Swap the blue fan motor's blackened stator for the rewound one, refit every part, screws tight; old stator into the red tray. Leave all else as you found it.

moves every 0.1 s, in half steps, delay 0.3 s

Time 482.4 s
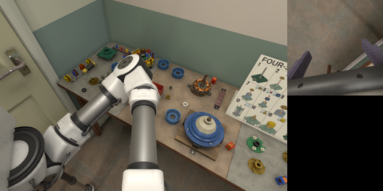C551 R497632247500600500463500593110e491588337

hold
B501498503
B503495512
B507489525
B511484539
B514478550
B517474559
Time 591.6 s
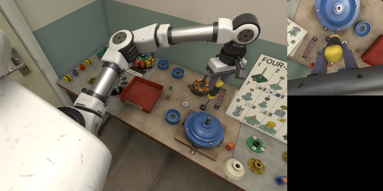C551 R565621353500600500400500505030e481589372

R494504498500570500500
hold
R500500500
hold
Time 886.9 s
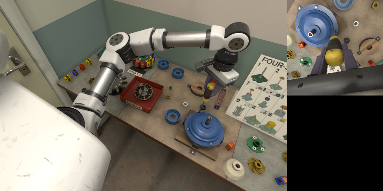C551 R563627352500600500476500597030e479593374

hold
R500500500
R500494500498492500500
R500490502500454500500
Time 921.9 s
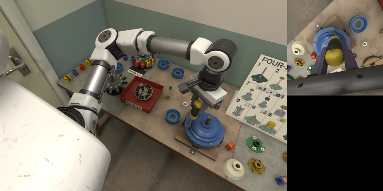C551 R546627331501600500476500597030e469589376

hold
R500508500500502502500
R500506500
R500500500
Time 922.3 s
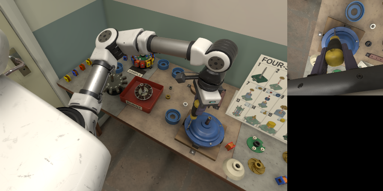C551 R546627331501600500497500600030e470589376

R500492500500494500500
R500490500500454500500
R500492502500410500500
R500496502500386500500
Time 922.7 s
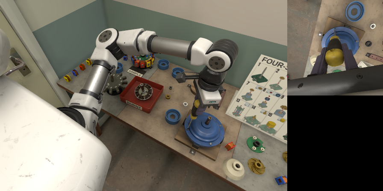C551 R546627331500600500496500600030e470589376

R500498502500380500500e487466489
R498500502500380500500e490478493
R498500502500382502500e498498500
R498500502500382502500e498498500
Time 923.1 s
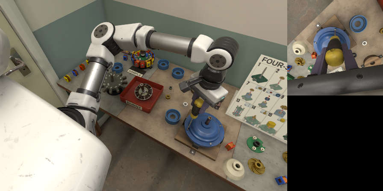C551 R546625331500600500423500564030e467581374

R498500502502380500500e500504502
R498500502502380500500e498502502
R498500500500380500500e498500500
R498500500500380500500e500504502
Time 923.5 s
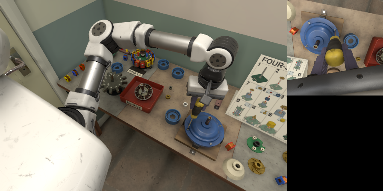C551 R546626332500600500401500484030e466581373

R498500498502380500500e498498500
R498500498502380500500e500502500
R498500498500380500500e498500500
R498500498500382500500e500500500
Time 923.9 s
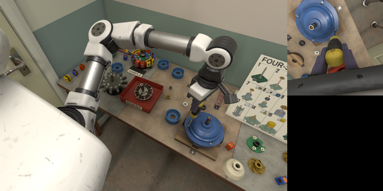C551 R546626332500600500439500421030e466581374

R498498498500382500500e502500500
R500500498502380500500e500496498
R502500498500380500500e504502500
R502500498500380500500e502498498
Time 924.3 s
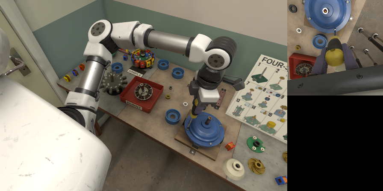C551 R545626331500600500519500402030e466581374

R502500498500380500500e504502500
R500500498502380502500e504500498
R502502498500388502500e504502500
R502510498500428500500
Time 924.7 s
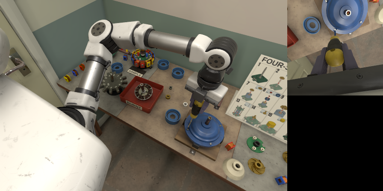C551 R545626331500600500587500451030e466581374

R500514500500480500500
R498512500500542500500e507526509
R498506502500590500500e509534511
R498506502500616502500
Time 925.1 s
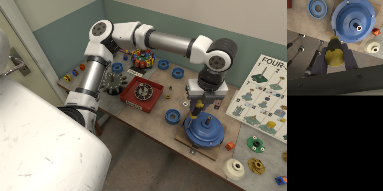C551 R546627330500600500600500500030e466581374

R498506504500622502500
R498506504500622500500e507528509
R498506504498622500500e502514504
R498506504500622500500e500506502
